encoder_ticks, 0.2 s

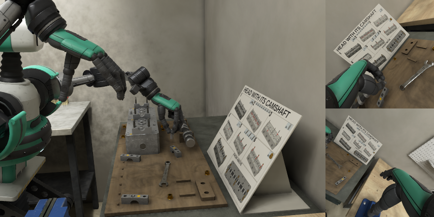R joints 142 84 -77 122 -79 105 -141, 351 -317 1214, 0 0 -100, 100 1 0, 96, tips 15 -12 123, 21 106 124, 4 106 125, -13 107 122, -28 104 102. L joints 102 50 -86 113 64 -66 50, 542 92 985, 6 -2 -100, -94 33 -6, 3, tips 15 -37 124, 23 -53 125, 6 -57 125, -10 -42 56, -22 -42 51. Torso joints 216. Base. Camera 465 -941 1341, 5 97 -26, 100 -6 -5
3667,3008,1171,3435,1148,3247,440,96,15,-12,123,21,106,124,4,106,125,-13,107,122,-28,104,102,3210,2612,1065,3336,2779,1293,2614,3,15,-37,124,23,-53,125,6,-57,125,-10,-42,56,-22,-42,51,216,0,0,2048

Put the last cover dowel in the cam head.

3664,3012,1169,3440,1146,3243,440,96,15,-12,123,21,106,124,4,106,125,-13,107,122,-28,104,102,3212,2745,1084,3395,2838,1304,2531,0,15,-48,121,22,-49,123,6,-51,123,-11,-42,56,-21,-42,51,218,0,0,2048
